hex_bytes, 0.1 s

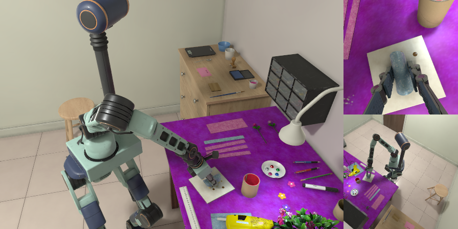R 152 989 796, 42 88 21, 44 0 -90, 32. Camera 1776, -2 61 79, 100 3 0

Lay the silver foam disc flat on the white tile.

7FC7FD7FD80080080079E
